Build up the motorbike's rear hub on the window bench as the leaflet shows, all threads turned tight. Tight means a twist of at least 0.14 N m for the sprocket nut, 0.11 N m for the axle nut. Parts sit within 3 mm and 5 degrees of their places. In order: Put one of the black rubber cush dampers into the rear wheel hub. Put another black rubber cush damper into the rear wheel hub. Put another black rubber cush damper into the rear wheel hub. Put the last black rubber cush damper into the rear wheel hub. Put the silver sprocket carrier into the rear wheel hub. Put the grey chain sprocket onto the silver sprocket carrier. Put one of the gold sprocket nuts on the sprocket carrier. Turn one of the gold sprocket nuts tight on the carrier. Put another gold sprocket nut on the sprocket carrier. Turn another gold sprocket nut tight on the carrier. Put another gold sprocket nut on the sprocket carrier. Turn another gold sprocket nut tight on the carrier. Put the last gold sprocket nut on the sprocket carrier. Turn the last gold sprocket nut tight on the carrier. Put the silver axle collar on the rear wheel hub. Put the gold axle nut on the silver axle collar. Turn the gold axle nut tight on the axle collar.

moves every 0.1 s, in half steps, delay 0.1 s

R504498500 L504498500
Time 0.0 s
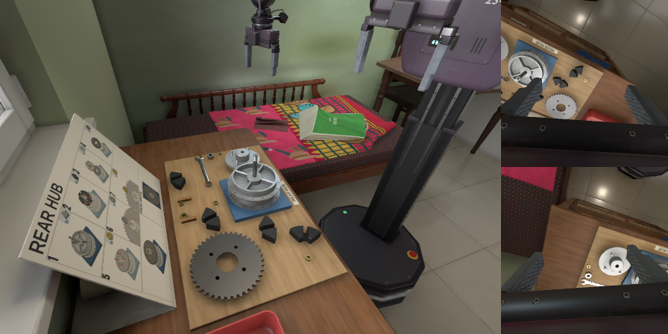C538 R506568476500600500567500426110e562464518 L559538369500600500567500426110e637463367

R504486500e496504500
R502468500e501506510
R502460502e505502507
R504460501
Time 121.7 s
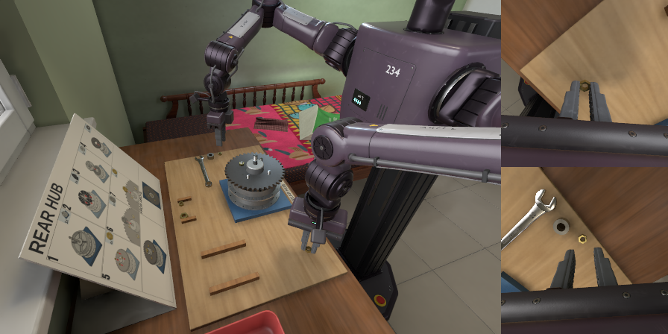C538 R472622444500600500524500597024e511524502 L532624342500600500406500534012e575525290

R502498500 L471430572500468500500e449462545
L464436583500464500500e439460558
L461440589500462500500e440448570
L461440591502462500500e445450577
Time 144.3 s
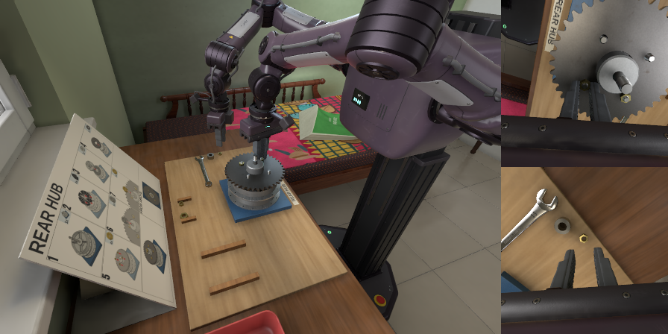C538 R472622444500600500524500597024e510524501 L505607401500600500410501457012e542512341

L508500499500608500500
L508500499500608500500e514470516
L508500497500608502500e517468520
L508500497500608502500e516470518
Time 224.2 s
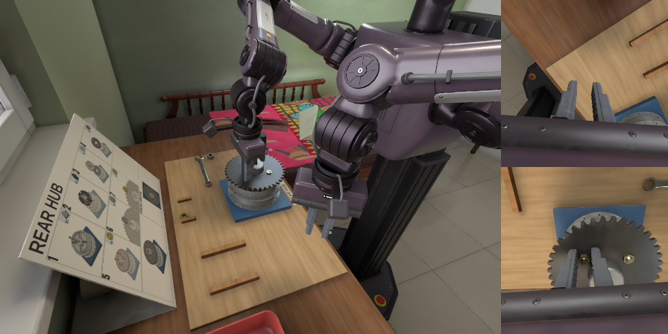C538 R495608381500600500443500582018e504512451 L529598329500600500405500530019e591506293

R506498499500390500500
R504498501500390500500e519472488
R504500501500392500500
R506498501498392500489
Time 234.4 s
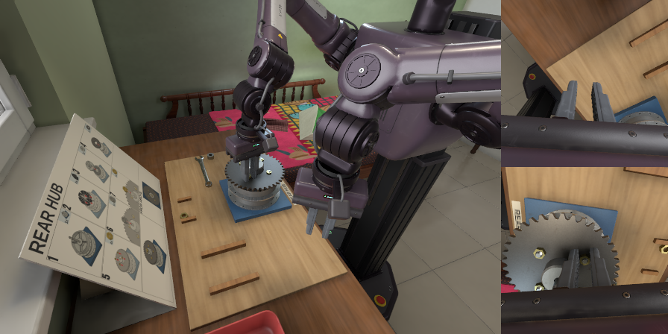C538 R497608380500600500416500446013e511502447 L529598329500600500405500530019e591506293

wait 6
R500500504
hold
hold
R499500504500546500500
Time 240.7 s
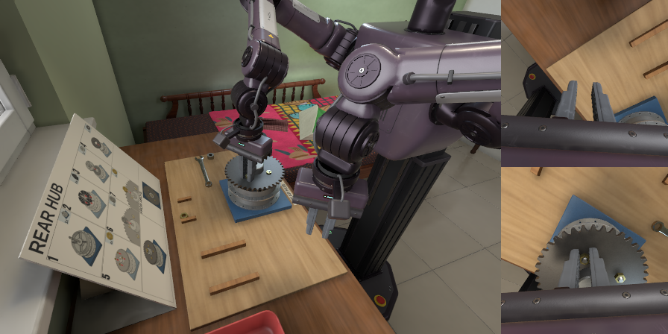C538 R496608381500600500432500573012e503513451 L529598329500600500405500530019e591506293

R499498506500608500506
R499498506500594500500
R500498504500516500500
R502498502500434500500
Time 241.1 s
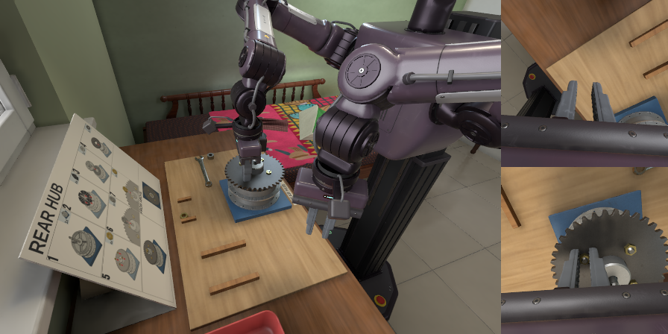C538 R495608381500600500478500598018e501516452 L529598329500600500405500530019e591506293

R504500500500398500500e514474486
R506498497500390500500
R506498497500390500500
R506500499498390500500
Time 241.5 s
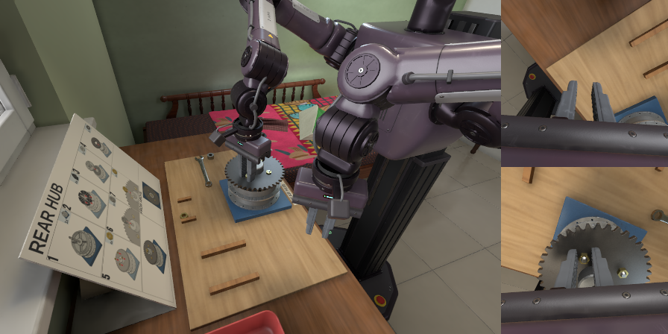C538 R496608380500600500414500552018e505510450 L529598329500600500405500530019e591506293

R504500501498392500500
R504498503500392500488e521472487
R506498503500390500500
R506498503500406500500
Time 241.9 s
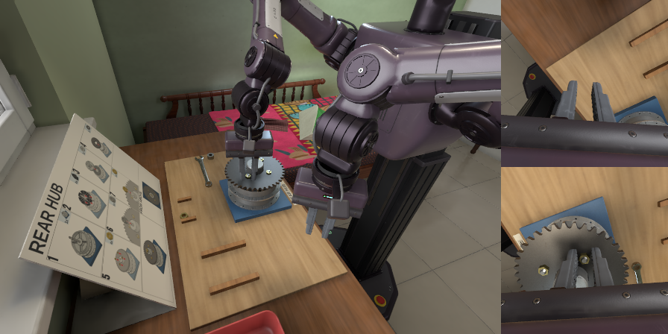C538 R497608380500600500404500471018e509504448 L529598329500600500405500530019e591506293

R502498502500484500500
R498500500500566500500
R496500502498604500500
R496500502498610500500e481526508
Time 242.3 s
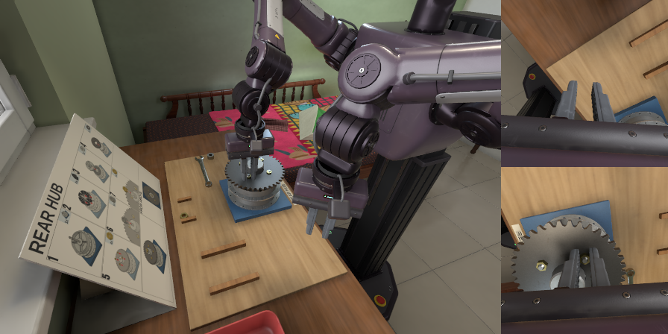C538 R496608380500600500400500498012e507507449 L529598329500600500405500530019e591506293

R496500502500610500500
R497500504500608500500
R497500504500610500500
R497500506500610500510
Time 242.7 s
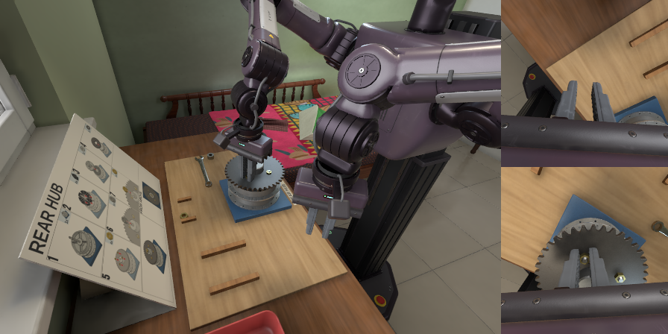C538 R496608381500600500432500573012e503513451 L529598329500600500405500530019e591506293

R499498506500608500506e489522507
R499498506500594500500e496510502
R500498504500516502500
R502498500500434502500e511480489
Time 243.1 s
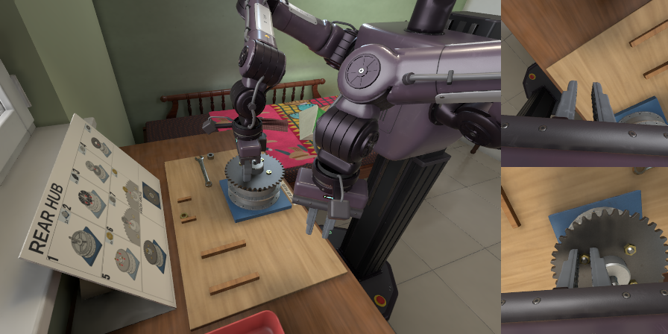C538 R495608381500600500479500598018e502515452 L529598329500600500405500530019e591506293

R504500498500396500500
R504500500500390500500
R506498499500392500500e517474488
R506498501500392500500
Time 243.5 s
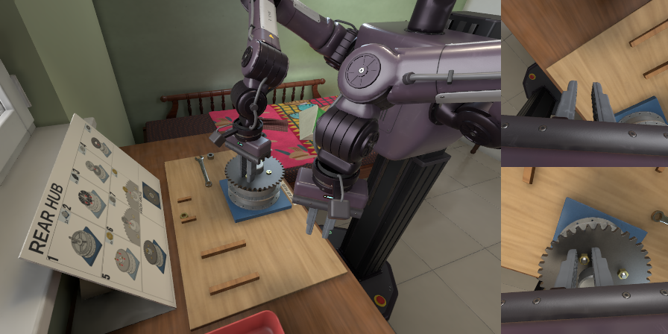C538 R496608380500600500414500552018e505509449 L529598329500600500405500530019e591506293

R506498501500390500500
R506500501500390500488
R506500503500392500500e521472487
R505498505500400500500
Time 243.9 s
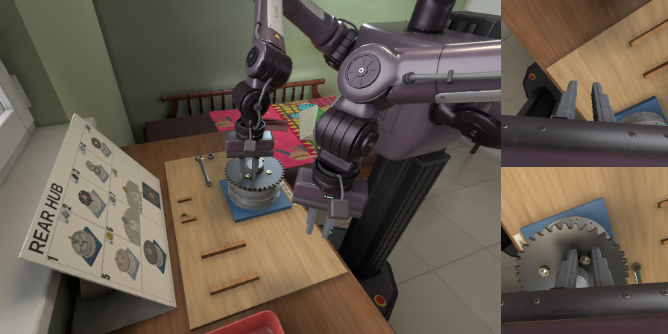C538 R497608380500600500404500471014e510503447 L529598329500600500405500530019e591506293

R505498505500438500500
R502498504500478500500
hold
hold
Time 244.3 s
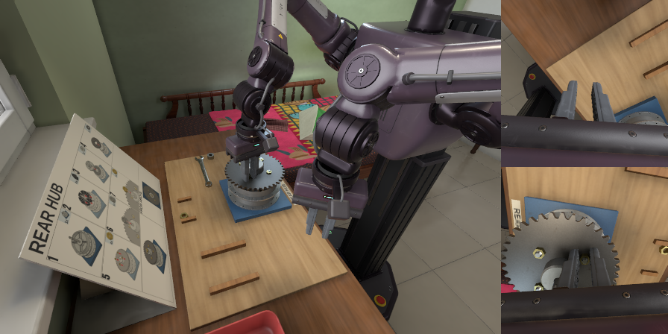C538 R497608380500600500416500445013e511501446 L529598329500600500405500530019e591506293

hold
hold
R498498502500548500500
R498498502500594498500
R496498502500608500500
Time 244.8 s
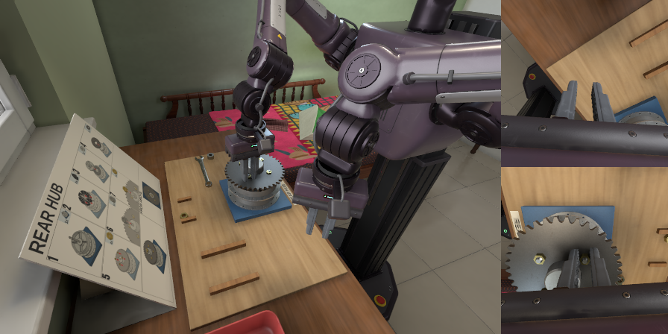C538 R497608380500600500402500478013e509504448 L529598329500600500405500530019e591506293

R496498502500608500500e483526506
R497498504498608500500
R497498504500608500500
R497498504500608500500
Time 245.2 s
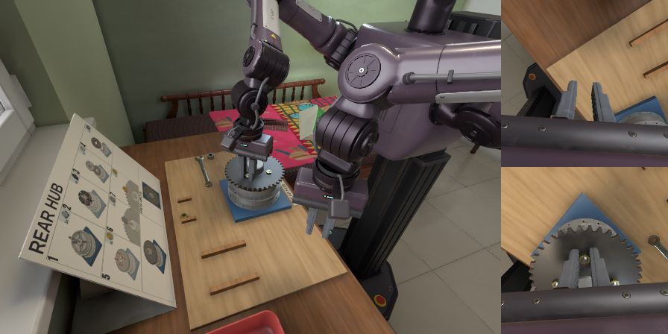C538 R496608381500600500418500557012e505510450 L529598329500600500405500530019e591506293

R497500504500610500510e487524506
R499500506500612502505
R501500508500600500500
R501500506500548500500
